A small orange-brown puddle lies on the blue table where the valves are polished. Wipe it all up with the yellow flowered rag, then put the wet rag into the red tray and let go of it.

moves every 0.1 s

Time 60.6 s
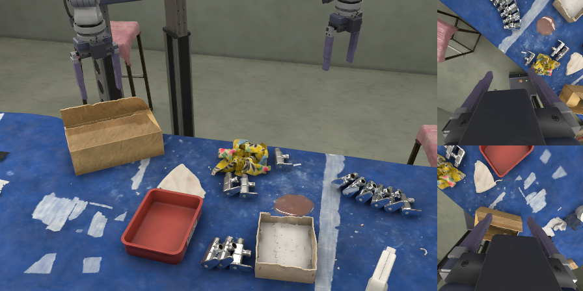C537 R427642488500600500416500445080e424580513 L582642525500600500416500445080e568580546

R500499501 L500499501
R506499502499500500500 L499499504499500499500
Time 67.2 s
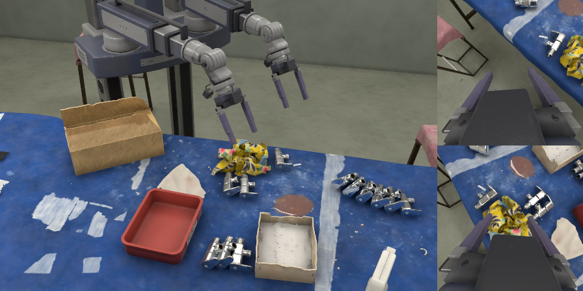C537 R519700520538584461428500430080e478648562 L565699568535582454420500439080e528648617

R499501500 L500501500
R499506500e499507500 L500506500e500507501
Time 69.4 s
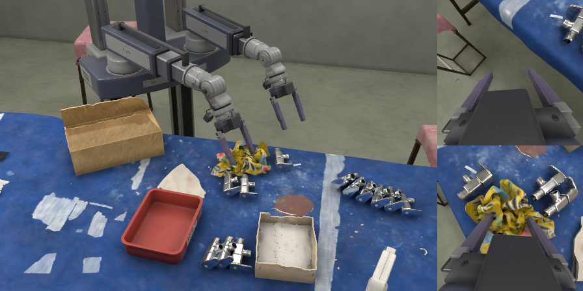C537 R519722520538584460428500430072e478670563 L565721568535582454420500439080e529670617

R500500500500500500490
R500500500500500500490
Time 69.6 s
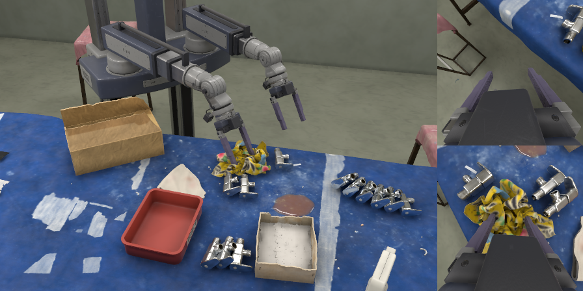C537 R519722520538584460428500430063e478670563 L565721568535582454420500439080e529670617

R500500500500500500490
R500500500500500500490
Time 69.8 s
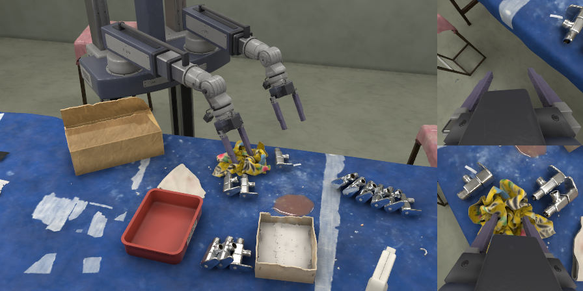C537 R519722520538584460428500430053e478670563 L565721568535582454420500439080e529670617

R500500500500500500490
R500500500500500500490
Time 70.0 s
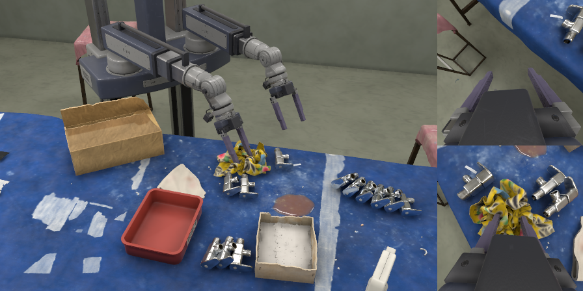C537 R519722520538584460428500430043e478670563 L565721568535582454420500439080e529670617

R500500500500500500490
R500500500500500500490
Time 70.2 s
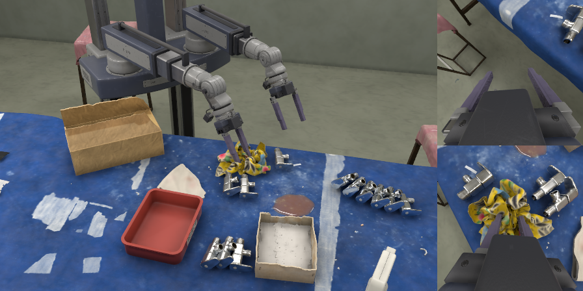C537 R519722520538584460428500430033e478670563 L565721568535582454420500439080e529670617

R500500500500500500490
R500500500500500500490
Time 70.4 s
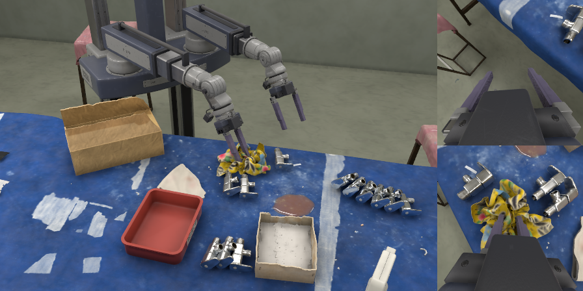C537 R519722520538584460428500430023e478670563 L565721568535582454420500439080e529670617

R500500500500500500490
R500500500500500500490
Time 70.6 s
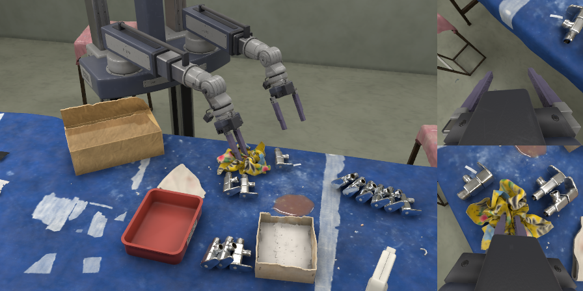C537 R519722520538584460428500430014e478670563 L565721568535582454420500439080e529670617

R500500500500500500491
R500500500500500500494
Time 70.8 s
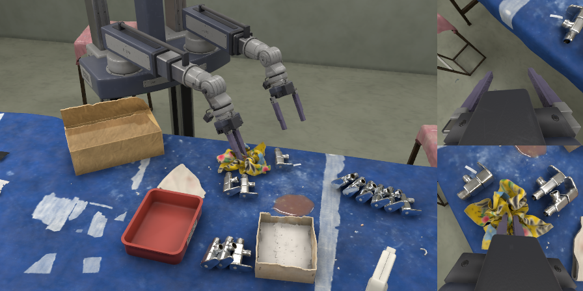C537 R519722520538584460428500430010e478670563 L565721568535582454420500439080e529670617

R500500500500500500494
R500500500500500500495
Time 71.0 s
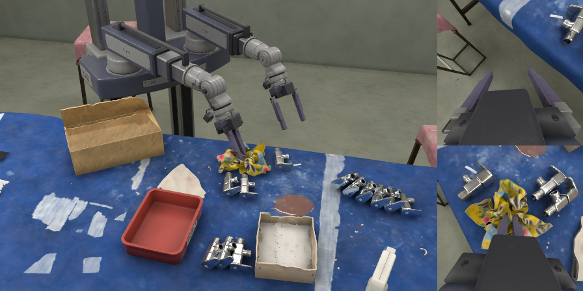C537 R519722520538584460428500430009e478670563 L565721568535582454420500439080e529670617

hold
hold
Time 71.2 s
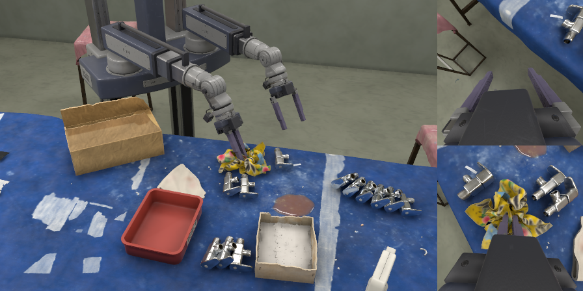C537 R519722520538584460428500430009e478670563 L565721568535582454420500439080e529670617

hold
R500498500 L499498500
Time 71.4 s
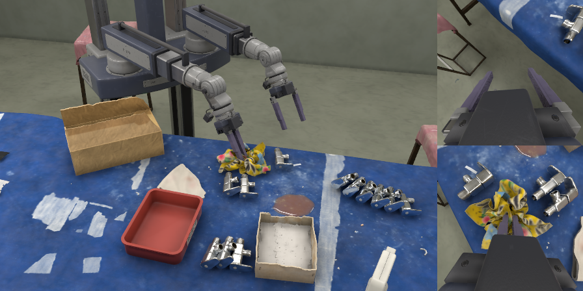C537 R519722520538584460428500430009e478670563 L565721568535582454420500439080e529670617

R500493500e500494500 L499493500e500494501
R500486500e500486500 L500486500e500486501
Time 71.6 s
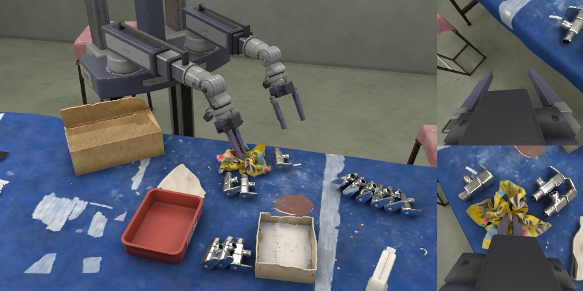C537 R519721520538584460428500431008e478669563 L565720568535582454420500439080e528669617

R500478500e499480500 L500477500e500480501
R499471500e498476502 L500471500e499476503
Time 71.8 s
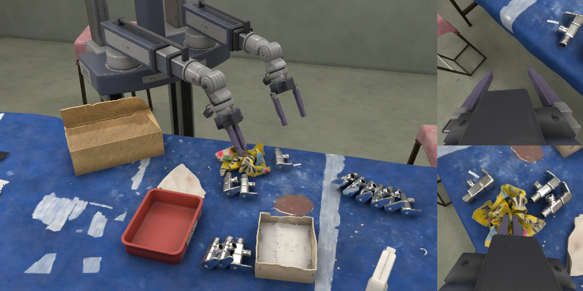C537 R519717520538584460428500430008e478666563 L565716568535582454420500439080e529666617

R499467500e497475503 L500467500e497475504
R499468500e497475503 L500468500e498475503
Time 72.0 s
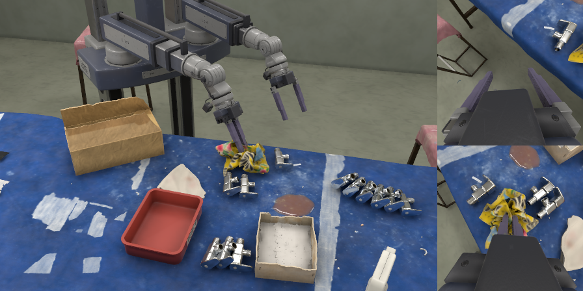C537 R519711520539583459428500430008e478660563 L565710568536581453420500439080e528660617

R500469500e499475501 L500469500e499475502
R500470500e499475501 L500470500e499475502
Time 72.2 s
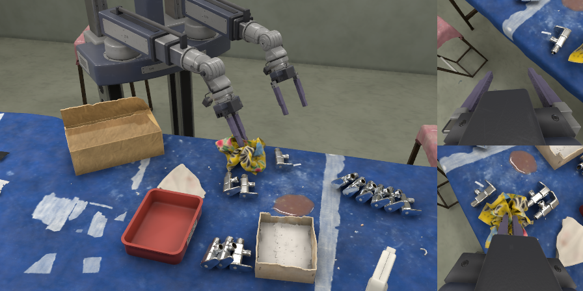C537 R519706520539583459428500430008e477655563 L565705568536581453420500439080e528655618

R500470500e499475500 L500470500e499475501
R500471500e500475500 L499471500e500475501
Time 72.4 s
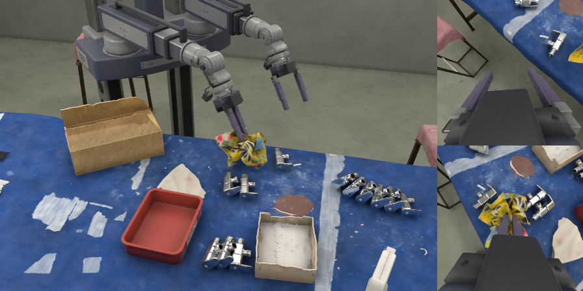C537 R519701520539583459428500430008e477650563 L565700568536581453420500439080e528650618

R500471500e500475500 L499471500e500475501
R500470500e500475500 L500470500e500475501
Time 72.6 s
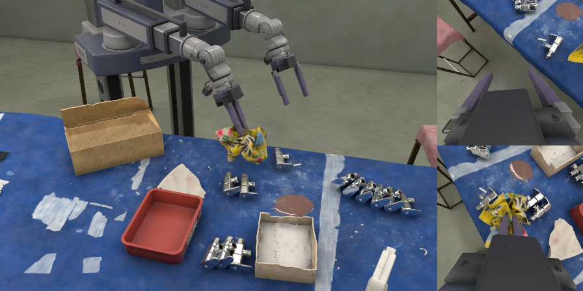C537 R519696520539583459428500431008e478645563 L565695568536581453420500439080e528645618

R500472500e500475500 L500472500e501475500
R500477500e503476497 L500477500e503476498
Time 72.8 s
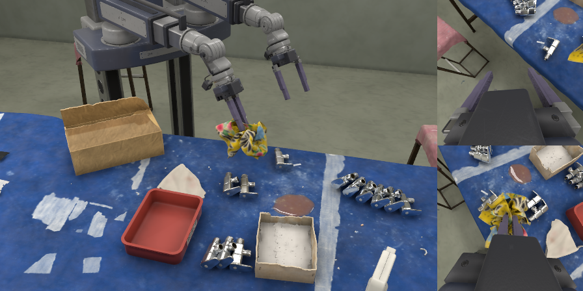C537 R519691520539583460428500430008e478640563 L565690568535581453420500439080e528640618

R500486500e502484497 L500486500e502484498
L500494500
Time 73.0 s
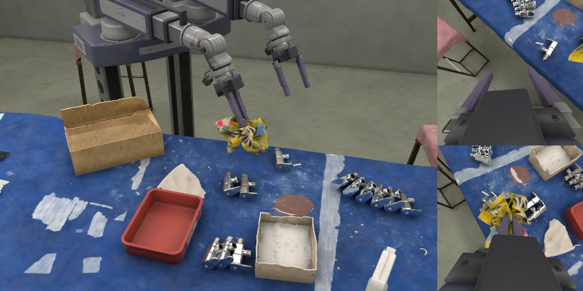C537 R519689520538584460428500430008e478636563 L565688568535582454420500439080e529636617

hold
hold
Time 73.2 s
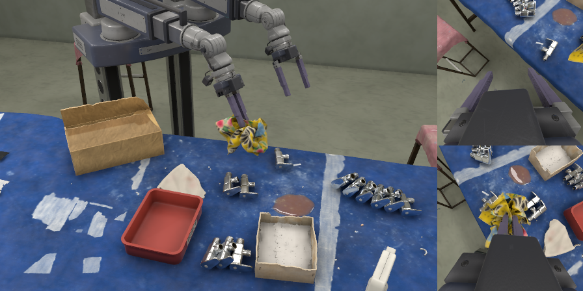C537 R519689520538584460428500430008e478636563 L565688568535582454420500439080e529636617

hold
hold
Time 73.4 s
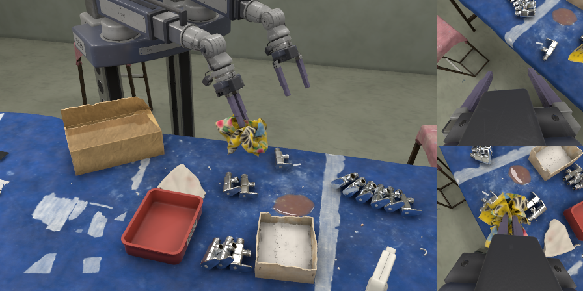C537 R519689520538584460428500430008e478636563 L565688568535582454420500439080e528636617

hold
hold
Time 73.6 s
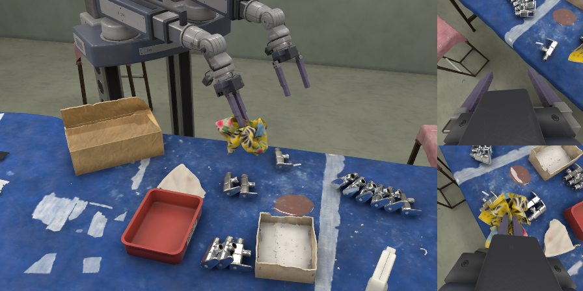C537 R519689520538584460428500430008e478636563 L565688568535582454420500439080e528636617

R507499490
R516499478500501500500
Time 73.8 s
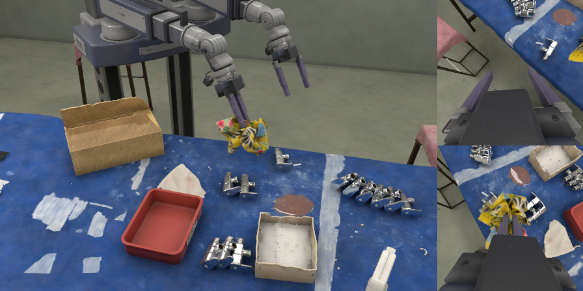C537 R521689518538584460428500431008e479636562 L565688569535582454420500439080e528636617

R526499463
R532498455499501499500
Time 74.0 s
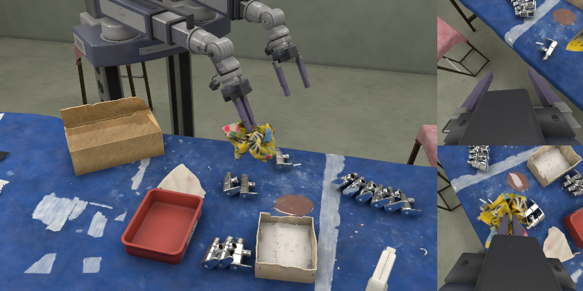C537 R526689510537584460427500431008e484636556 L565688568535582454420500439080e528636617

R536497449499501499500
R537497449499502499500
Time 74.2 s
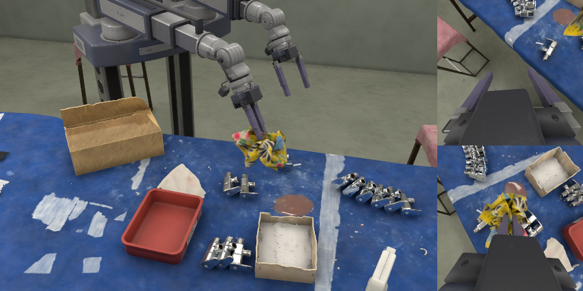C537 R533689501538583459427500432008e491636547 L565688568535582454420500439080e528636617

R536498449
R536498450499501499500
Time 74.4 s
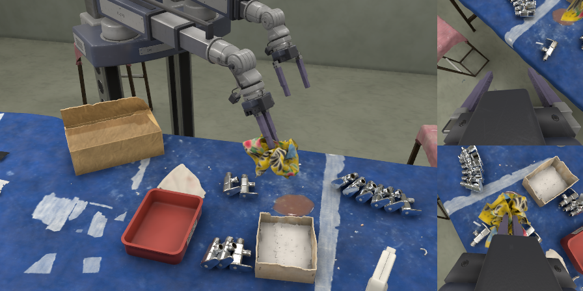C537 R540689491537583459426500432008e498636537 L565688568535582454420500439080e528636617

R534497452499501499500
R531497457
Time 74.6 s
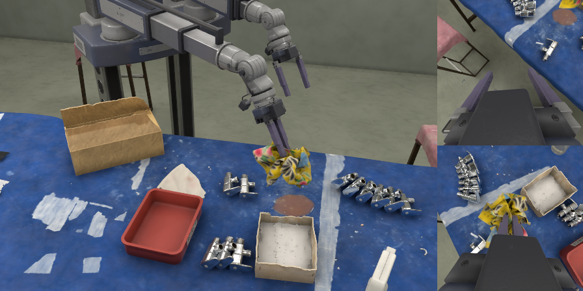C537 R547688481538583458426500433008e505636528 L565688568535582454420500439080e528636617

R525498466
R518498476
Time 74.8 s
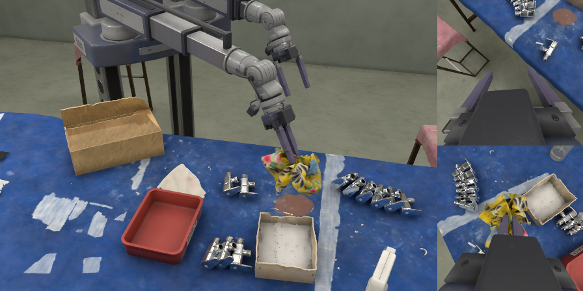C537 R552688475538582458426500433008e510636521 L565688568535582454420500439080e528636617

R509498487
R503498495
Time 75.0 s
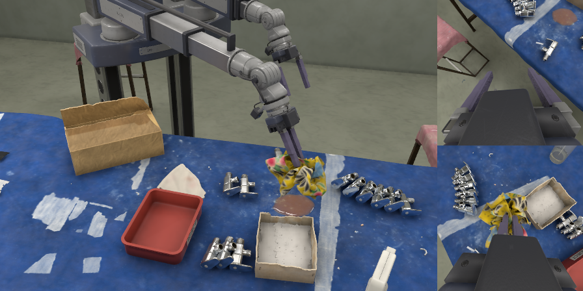C537 R553688473538582458426500433008e513636518 L565688568535582454420500439080e528636617

hold
hold
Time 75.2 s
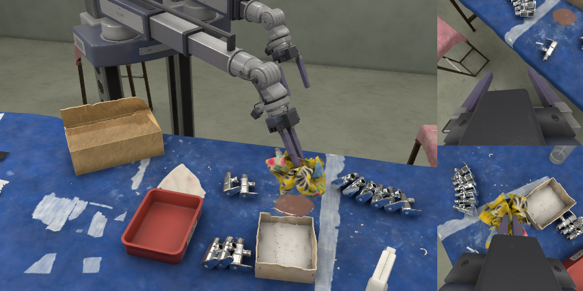C537 R553688473538582458426500433008e513636518 L565688568535582454420500439080e528636617

hold
hold
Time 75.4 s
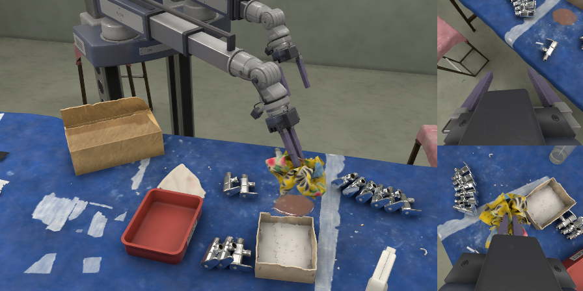C537 R553688473538582458426500433008e513636518 L565688568535582454420500439080e528636617

L499500500
R500504500e500505501 L499504500e500505500
